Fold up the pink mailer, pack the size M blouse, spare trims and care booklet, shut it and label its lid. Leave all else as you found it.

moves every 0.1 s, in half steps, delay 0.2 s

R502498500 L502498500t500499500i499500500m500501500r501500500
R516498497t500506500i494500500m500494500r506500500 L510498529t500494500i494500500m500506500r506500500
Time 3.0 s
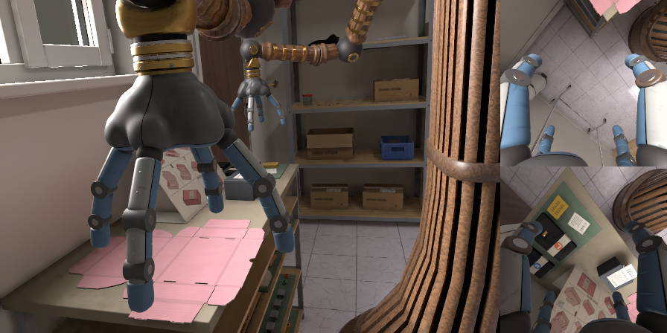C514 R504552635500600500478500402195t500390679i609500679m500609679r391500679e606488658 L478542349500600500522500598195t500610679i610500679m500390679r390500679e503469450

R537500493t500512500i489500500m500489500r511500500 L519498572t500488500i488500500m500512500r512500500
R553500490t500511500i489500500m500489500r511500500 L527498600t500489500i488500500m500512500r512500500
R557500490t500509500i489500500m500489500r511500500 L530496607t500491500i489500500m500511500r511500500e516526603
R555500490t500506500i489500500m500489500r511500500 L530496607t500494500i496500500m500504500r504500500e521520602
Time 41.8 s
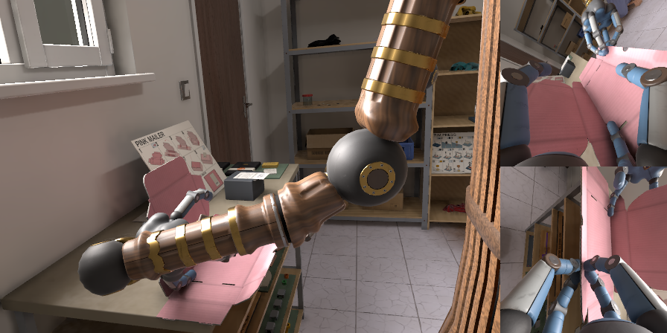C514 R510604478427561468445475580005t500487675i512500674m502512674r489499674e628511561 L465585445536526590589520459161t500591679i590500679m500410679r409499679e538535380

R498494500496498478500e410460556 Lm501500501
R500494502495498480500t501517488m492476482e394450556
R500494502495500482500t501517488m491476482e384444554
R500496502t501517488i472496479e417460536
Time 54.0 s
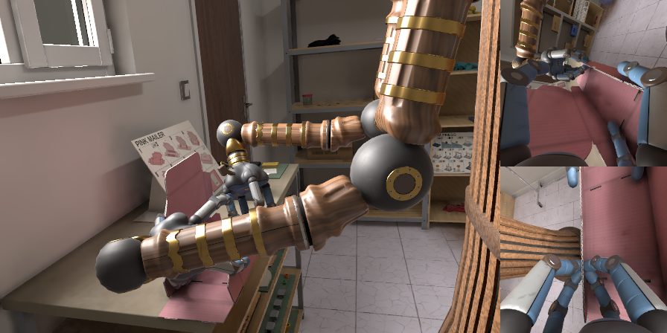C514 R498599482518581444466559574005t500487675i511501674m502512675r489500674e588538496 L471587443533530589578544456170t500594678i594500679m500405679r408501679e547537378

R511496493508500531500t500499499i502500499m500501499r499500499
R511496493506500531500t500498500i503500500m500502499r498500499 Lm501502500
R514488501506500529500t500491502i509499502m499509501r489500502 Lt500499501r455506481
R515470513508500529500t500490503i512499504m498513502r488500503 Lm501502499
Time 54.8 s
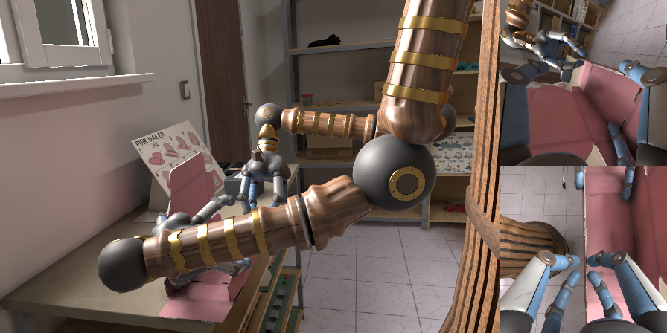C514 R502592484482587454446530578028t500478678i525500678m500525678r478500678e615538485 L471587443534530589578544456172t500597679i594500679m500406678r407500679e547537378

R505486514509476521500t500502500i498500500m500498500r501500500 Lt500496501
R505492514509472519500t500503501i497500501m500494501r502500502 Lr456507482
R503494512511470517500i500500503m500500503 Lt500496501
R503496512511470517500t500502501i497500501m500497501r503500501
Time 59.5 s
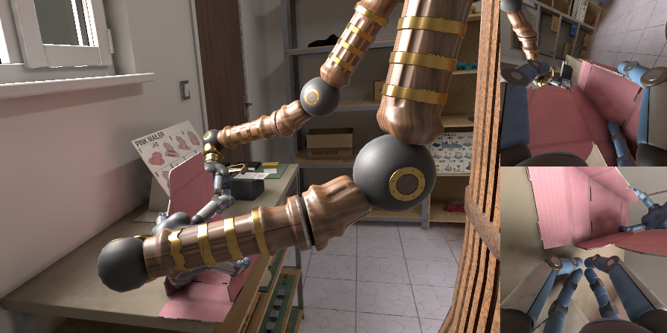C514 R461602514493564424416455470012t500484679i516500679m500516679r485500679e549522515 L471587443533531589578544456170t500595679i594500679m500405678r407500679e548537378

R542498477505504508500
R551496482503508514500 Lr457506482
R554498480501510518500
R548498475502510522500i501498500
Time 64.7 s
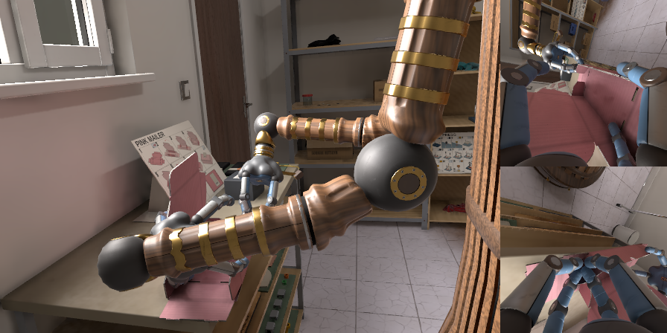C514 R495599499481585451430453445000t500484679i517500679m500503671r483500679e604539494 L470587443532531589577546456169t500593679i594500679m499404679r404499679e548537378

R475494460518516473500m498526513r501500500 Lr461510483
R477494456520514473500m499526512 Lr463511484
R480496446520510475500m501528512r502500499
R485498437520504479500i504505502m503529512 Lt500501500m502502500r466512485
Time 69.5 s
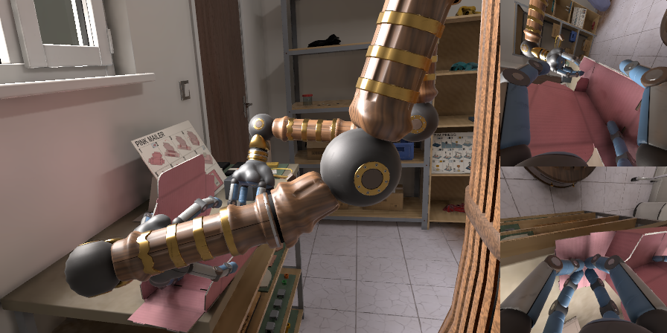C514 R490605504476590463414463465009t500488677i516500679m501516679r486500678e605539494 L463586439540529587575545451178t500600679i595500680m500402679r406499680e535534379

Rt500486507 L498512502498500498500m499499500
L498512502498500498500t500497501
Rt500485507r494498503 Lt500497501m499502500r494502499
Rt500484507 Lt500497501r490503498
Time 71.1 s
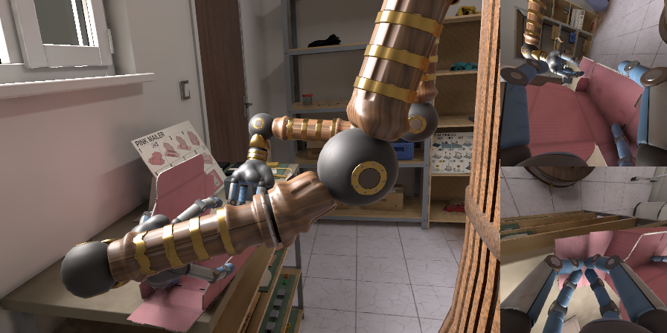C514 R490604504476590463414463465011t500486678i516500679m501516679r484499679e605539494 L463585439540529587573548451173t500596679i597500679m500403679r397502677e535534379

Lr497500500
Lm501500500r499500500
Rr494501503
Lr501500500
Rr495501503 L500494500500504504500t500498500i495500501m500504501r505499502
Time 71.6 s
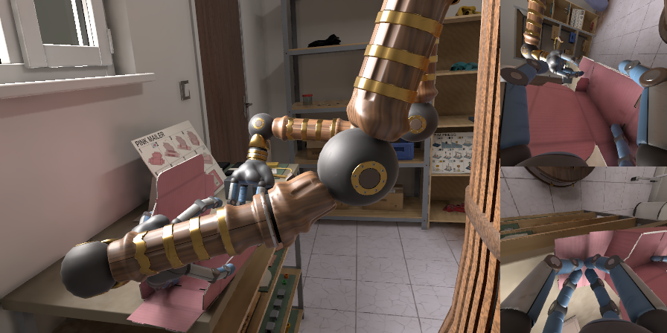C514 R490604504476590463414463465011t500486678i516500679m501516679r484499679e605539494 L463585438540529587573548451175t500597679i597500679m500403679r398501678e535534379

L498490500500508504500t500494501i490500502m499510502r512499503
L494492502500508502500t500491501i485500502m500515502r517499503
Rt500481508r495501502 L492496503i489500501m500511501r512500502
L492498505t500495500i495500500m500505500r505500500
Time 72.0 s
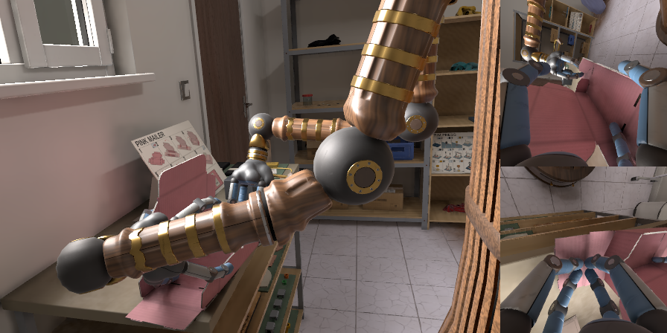C514 R490604504476590463414463465011t500485678i516500679m501516679r484500679e605539494 L463584438543530585570548448166t500594680i588500680m500409680r408500680e533533379

L492498505i500500499m500501500
Rr496501502 Li503500499m500499499r498500499
Lt500498500i504500499m500499499r496500499
Lt500499500i504500500m500498499r496500499
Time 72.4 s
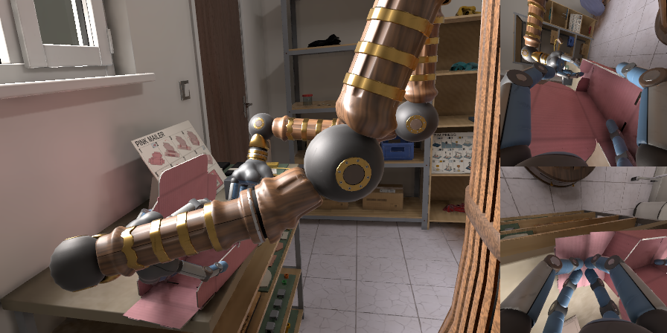C514 R490604504476590463414463465011t500485678i516500679m501516679r483500679e605539494 L461584439543530585570548447161t500592679i584500680m500412680r413500680e530532379

Rr497500502 Li504500500r496500499
L500500502t500501500m501499500
L498506502500500498500i502500500r497500500
Rr498500501 L498510502498500494500m501499500
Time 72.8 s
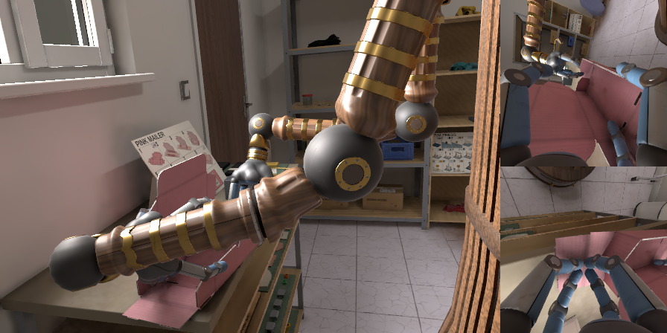C514 R490604504476590463414463465011t500485678i516500679m501516679r483501679e605539494 L461584439543530585570548447164t500593679i588500680m500409679r409500679e530532380

L498512504496500494500i502500500
L498512504496500496500
Rt500482508r498499501 L498512502498500498500
L500512502r499500499
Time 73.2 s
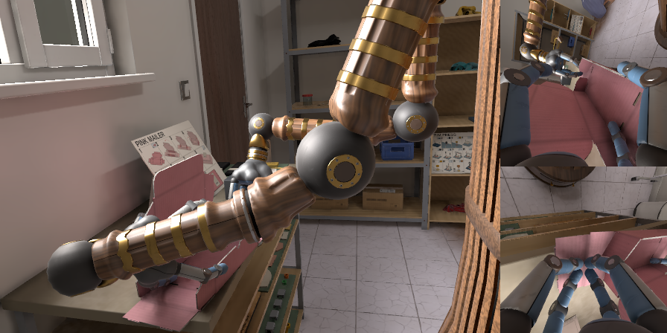C514 R490604504476590463414463465011t500485678i516500679m501516679r483501680e605539494 L460587440544530584572544447167t500594679i590500680m501408679r407500680e527531380

L500514502500500500500
Rr499499500 L502512504500500498500
L502508504
L504508504
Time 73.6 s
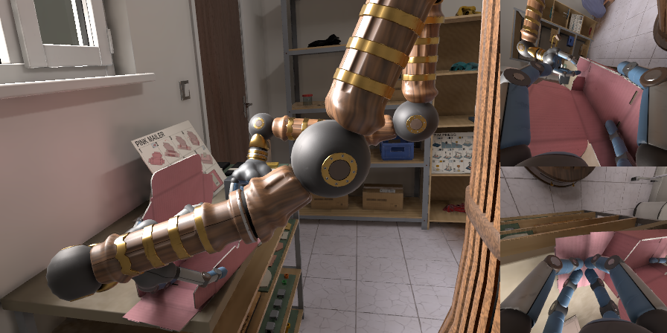C514 R490604504476590463414463465011t500485678i516500679m501516679r483501680e604539494 L459589439544530585573543447167t500594679i590500680m501408679r415497680e526530380

Lr490503499
Rr500499500
R506510498
R508496499 L504508504
R508480499500502500500r501500500 L504512504
R508482501
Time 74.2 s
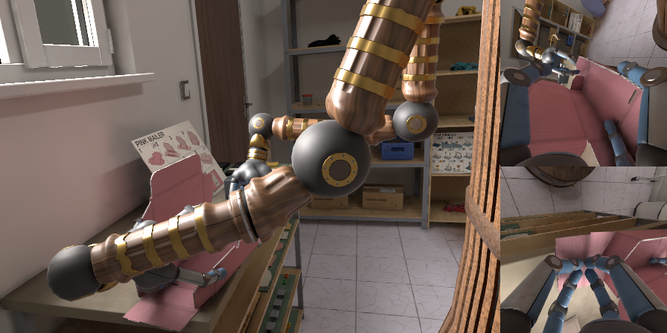C514 R490604504476590463414463465012t500484679i516500679m501516679r483500679e605539494 L459589439544531584573543447168t500595679i590500680m501408679r417497680e526531380

Rt500493502
R502500500t500500499e501500510
Rt500504499e503498514 L506508504
Rt500506498
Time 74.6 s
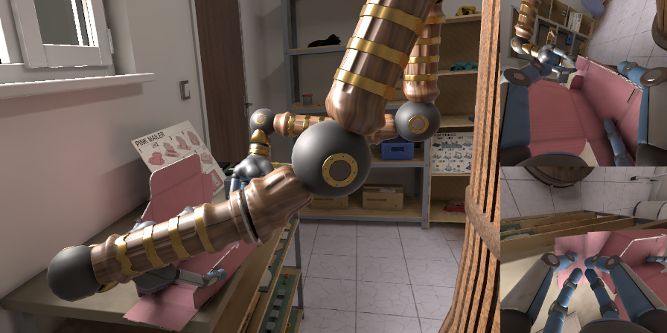C514 R491601504476590464414463466026t500471685i516500679m501516679r484500679e606539494 L459590439543532584573543447168t500595679i590500680m501407679r419496681e526531380

Rt500510496
Rt500509496e501500510
Rt500507497
Rt500504498
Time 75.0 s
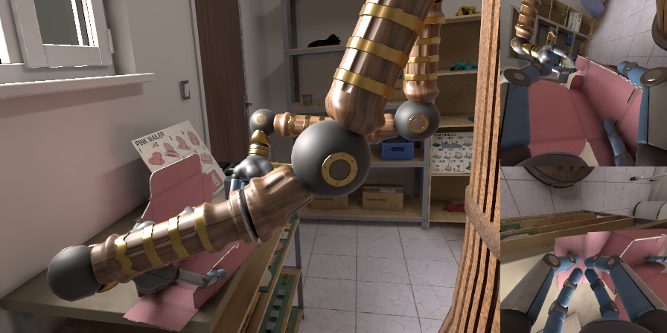C514 R491601504476590463414463466018t500479681i516500679m501516679r484500679e607539496 L459590439543532584573543447168t500595679i590500680m501407679r419496681e526531380

Re501500510
hold
Re501500512
hold
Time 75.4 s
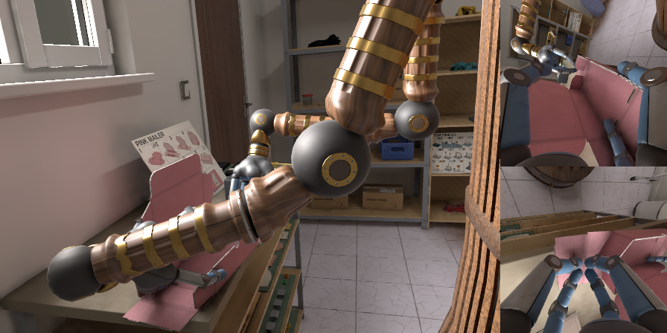C514 R491601504476590464414463466012t500484679i516500679m501516679r484500679e607539498 L459590439543532584573543447168t500595679i590500680m501407679r419496681e526531380

Re501498512
R502496500500500502500t500497500i503500500m499502500r497500500
R510486503503502508500t500491500i508500500m499508500r492500500
R518476507507506515500t500486500i514500500m500514500r486500500
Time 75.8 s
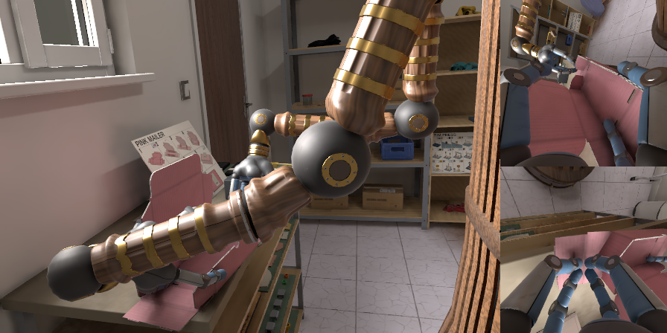C514 R491601504476590463414463466012t500484679i516500679m501516679r484500679e608538501 L459590439543532584573543447168t500595679i590500680m501407679r419496681e526530380

R527476510510508521500t500483500i517500500m500518500r483500500e587486543
R533480510512510527500t500482500i519500500m500519500r481500500
R535482513514510531500t500484500i517500500m500517500r483500500
R535482513514510531500
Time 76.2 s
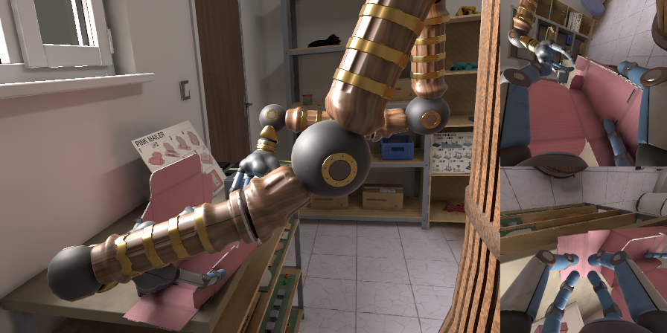C514 R495597506464589471417455467043t500468679i530500678m500531678r470500679e626535508 L459590439543532584573543447168t500595679i590500680m501407679r419496681e526531380

R535484511514512531500
R535484511514512531500
R533486510516510529500
R531490508516510527500
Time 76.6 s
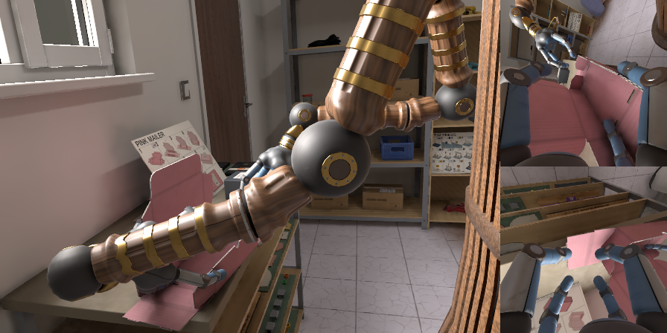C514 R501593509443580485426441468069t500455679i544500678m500544679r456500679e648528512 L459590439543532584573543447168t500595679i590500680m500407679r419496681e526531380

R528498504520512522500
R524508500525512516500
R519516493529512512500
R517522493529514508500e514498417
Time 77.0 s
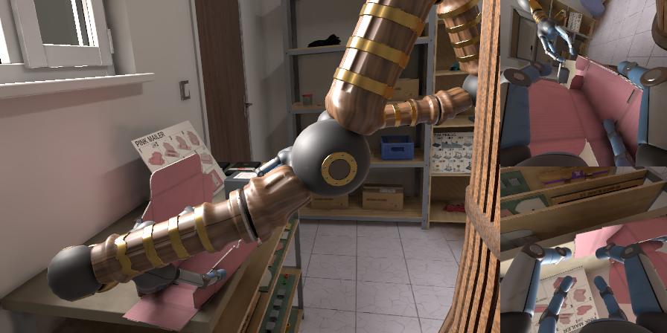C514 R507591511429570501434434464070t500455679i544500678m500545679r456500679e661523504 L459590440543532584573543447168t500595679i590500680m500407679r419496681e526530380

R515522493530514506500e506500420
R515520493530514506500e500500420
R512522495530514506500e494500417
R512526495528512504500e488498417
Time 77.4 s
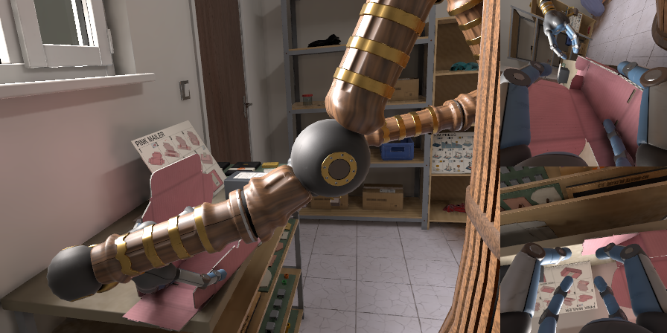C514 R511595510426563523434439456070t500455679i544500678m500545679r456500679e663522486 L459590440543532584573543447168t500595679i590500680m500407679r419496681e526530380

R508538497524510504500e478502418
R502554498518506503500e467506431
R500546500510504503500e473508462
Re489504489
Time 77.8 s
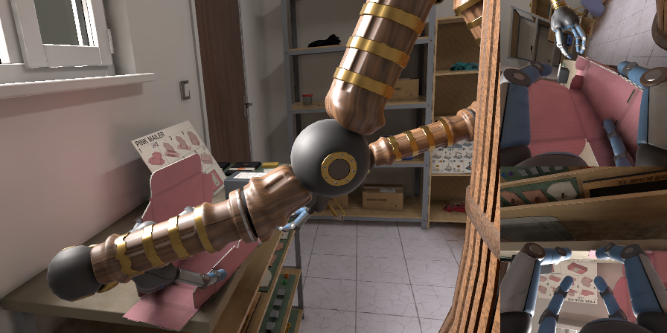C514 R512602510427554541432445451070t500455679i544500678m500545679r456500679e658523469 L459590440543532584572543447168t500595679i590500680m500407679r419496681e526530380

hold
hold
R502500500
hold
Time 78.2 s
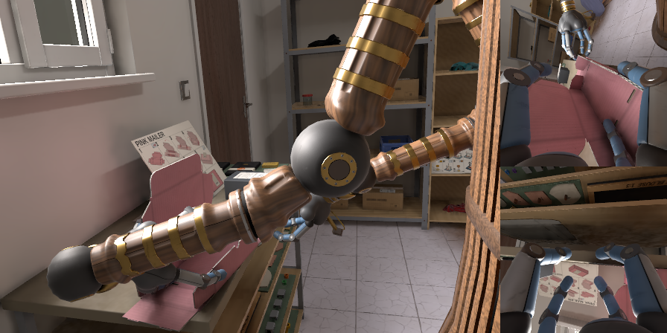C514 R512606510427553543432446450070t500455679i544500678m500545679r456500679e656523468 L459590440543532584573543447168t500595679i590500680m500407679r419496681e526530380

R496500504
R481498511
R467496518500498498500
R466486520498496500500
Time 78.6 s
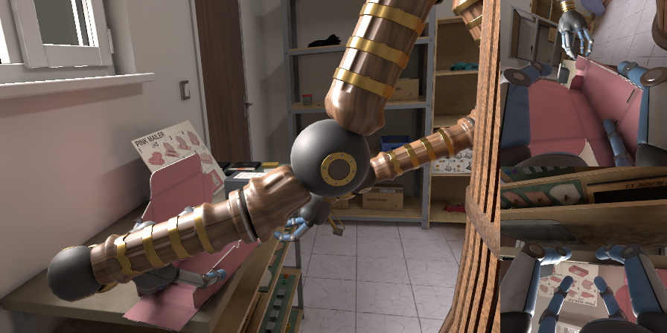C514 R511607510427553543432446450070t500455679i544500678m500545679r456500679e655524469 L459590440543531584572543447168t500595679i590500680m500407679r419496681e526530380

R475474516496494502500
R485462509492490501500
R490456505490484501500
R490458503488478503500i499501500e522494582
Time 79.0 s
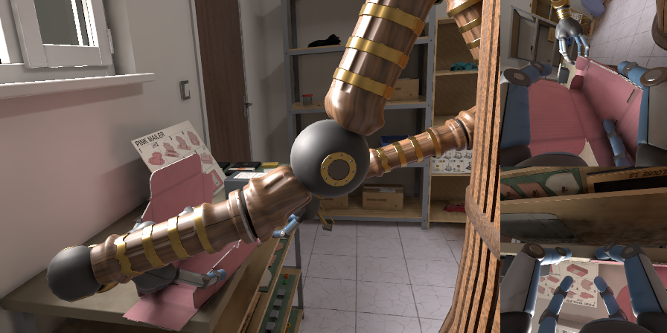C514 R505603514425554539434445449070t500455679i546499678m500545679r456500679e654526479 L459590440543532584573543447168t500595679i590500680m500407679r419496681e526530380

R490466503488476503500i499501501e516492585
R488474503488476501500e509492591
R488478501488476499500i498502500e501492596
R488480499488476499500e495488600
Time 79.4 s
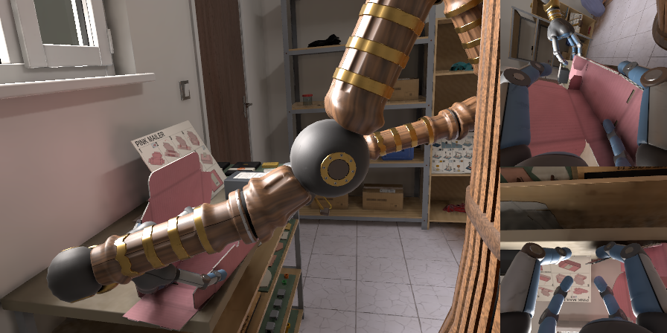C514 R502595514420555522443440444070t500455679i547499679m500545679r456500679e658525497 L459590440544531585573544447169t500596679i590500680m500407679r419495681e525530380

R486480497486476499500i496503499e489486601
R484480495486478497500e481486601
R482480493486478495500i496503499e473486600
R477478490484478493500e463484598
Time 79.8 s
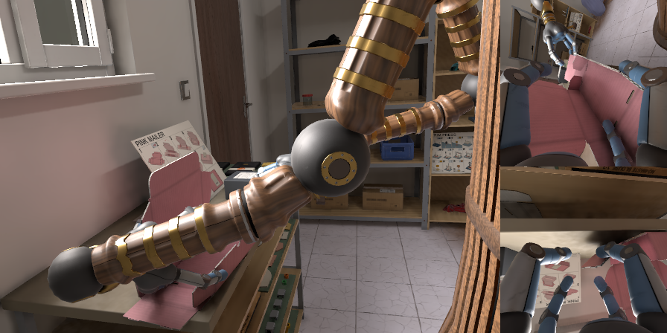C514 R499591513418557502453435440070t500455679i546499680m500545679r456500679e656522519 L459590440543531585573544447171t500597678i590500680m500407679r418493681e526531380

R473478486483478491500i497504499e453486591
R469474480479480486500e444490576
R466474471477484482500
R463476461475488480500
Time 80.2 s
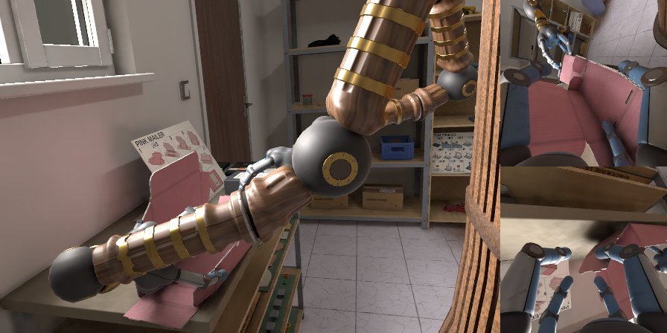C514 R494587510423561482459431441070t500455679i544500679m500545679r456500679e647519538 L459590440543531585573544447170t500596679i590500680m500407679r419493681e526531380

R463482455474494478500
R465488453474498476500
R468496449476500476500i501501500
R472504446480502476500
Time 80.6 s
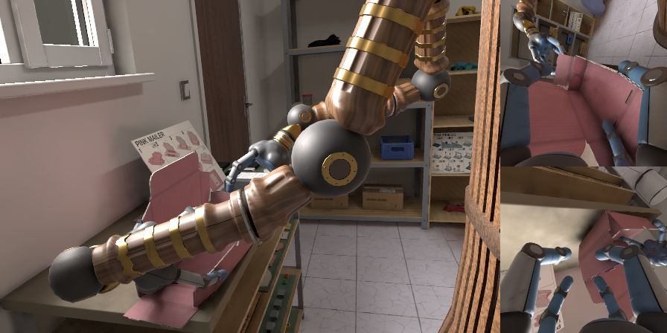C514 R486582501435567464452427451070t500455679i542501678m500545679r456500679e631522543 L459590440543531585573544447170t500596679i590500680m500407679r419493681e526531380

R474510448482502479500i502501500
R479514456483504481500i503500500
R486520469484504479500i505501501e456520473
R497526490482504477500i506501502
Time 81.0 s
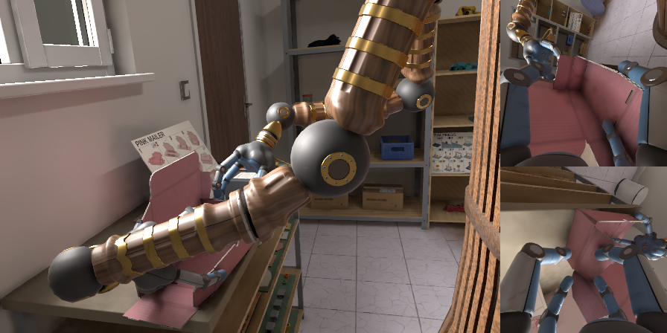C514 R480584490447570453439430463070t500455679i541500677m500545679r456500679e619528536 L459590440543531585572544447169t500596679i590500680m500407679r418493681e526530380

R505530510482504475500i507502503
R512532523482504473500i507500503e472514468
R516530525484504475500i506498502e476514470
R511518515491502485500i504496502
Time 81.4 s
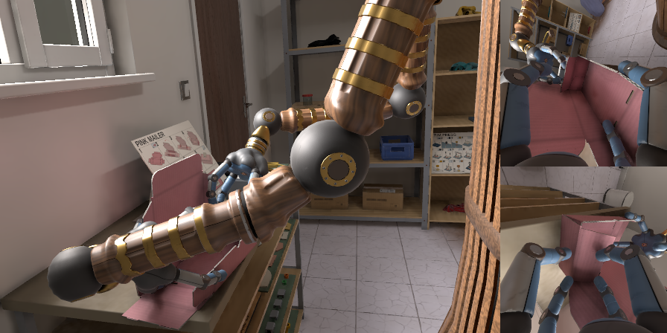C514 R480589489458572444426438475070t500455679i544504678m500545679r456500679e612531531 L459590440544531584572544446169t500596679i590500680m500407679r418493681e526530380

Ri502495501
hold
Ri501495501
R500506500502500502500i500495500
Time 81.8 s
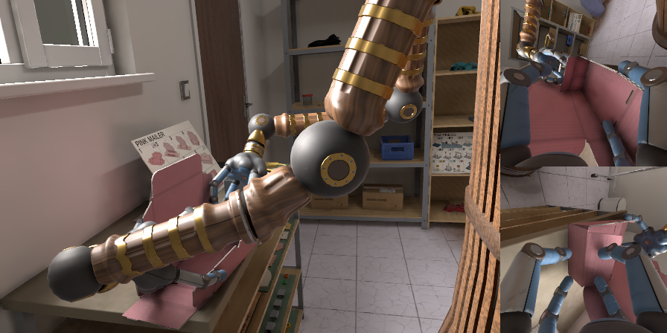C514 R482592492464571439420443480070t500455679i547503679m500545679r456500679e610532529 L459590440544531584572544446169t500596679i590500680m500407679r418493681e526531380

R494516496498500504500i500495500
R490526493498498502500i499495500
R490530493504498500500i498496500
R492530493510500499500i496496500
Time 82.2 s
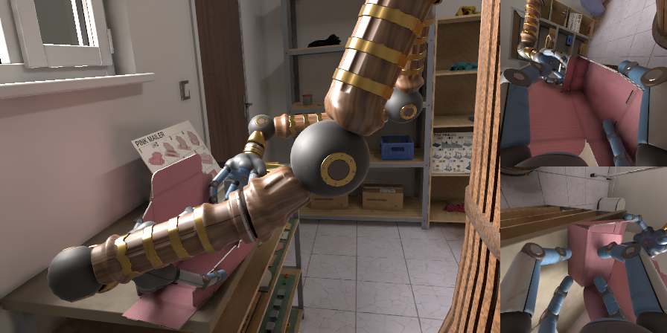C514 R481593491464569437421442481070t500455679i548501679m500545679r456500679e609533528 L459590440544531584572544446169t500596679i590500680m500407679r418493681e526531380

R495528492521502493500i495497500
R497526492529504490500i494497499
R499520492535506489500i493496499
R499514492537504487500i493496498e476510466
